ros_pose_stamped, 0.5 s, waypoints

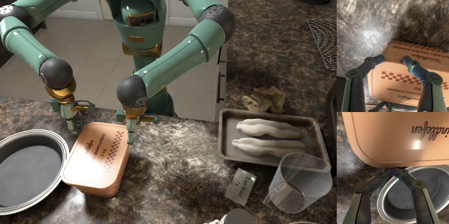R 475 -59 98, 18 7 -98, 98 9 19, 0, tips 0 -5 96, 0 1 96. L 467 88 96, -5 -16 -99, 99 11 -7, 21, tips 0 17 97, 0 -15 97. Camera 824 256 612, -66 -13 -74, -17 98 -2
right_pose: {position: {x: 0.4753, y: -0.0587, z: 0.0978}, orientation: {x: 0.668, y: 0.737, z: 0.088, w: 0.045}}
right_gripper: {position: 0.0000}
right_thumb: {thumb_x: 0.0000, thumb_y: -0.0053, thumb_z: 0.0964}
right_index: {index_x: 0.0000, index_y: 0.0006, index_z: 0.0962}
left_pose: {position: {x: 0.4670, y: 0.0876, z: 0.0961}, orientation: {x: 0.662, y: 0.745, z: -0.077, w: 0.032}}
left_gripper: {position: 0.0211}
left_thumb: {thumb_x: 0.0000, thumb_y: 0.0170, thumb_z: 0.0965}
left_index: {index_x: 0.0000, index_y: -0.0150, index_z: 0.0965}

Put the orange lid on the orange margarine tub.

right_pose: {position: {x: 0.4753, y: -0.0661, z: 0.1040}, orientation: {x: 0.665, y: 0.740, z: 0.088, w: 0.044}}
right_gripper: {position: 0.0002}
right_thumb: {thumb_x: 0.0000, thumb_y: 0.0048, thumb_z: 0.0913}
right_index: {index_x: 0.0000, index_y: -0.0133, index_z: 0.0882}
left_pose: {position: {x: 0.4657, y: 0.1027, z: 0.0986}, orientation: {x: 0.665, y: 0.742, z: -0.079, w: 0.033}}
left_gripper: {position: 0.0257}
left_thumb: {thumb_x: 0.0000, thumb_y: 0.0205, thumb_z: 0.0974}
left_index: {index_x: 0.0000, index_y: -0.0200, index_z: 0.0975}
